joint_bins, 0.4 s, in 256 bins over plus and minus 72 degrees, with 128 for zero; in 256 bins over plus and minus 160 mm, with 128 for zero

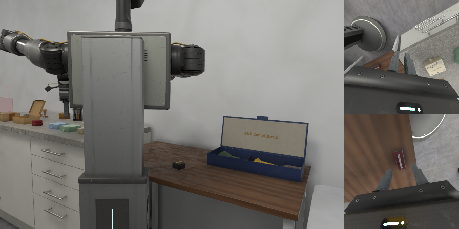R joints 85 -15 -114 100 -68 -8 150, 343 66 93, 0 0 -100, -81 58 0, 54. L joints 117 56 -123 128 -73 6 83, 410 370 253, 0 0 -100, 96 26 0, 15. Torso joints 806. Base. Camera -929 -171 420, 99 -2 -12, -1 -100 2

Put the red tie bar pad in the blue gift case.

126 128 126 126 129 127 127 125 128 128 128 128 128 128 128 34 128 128 128 128
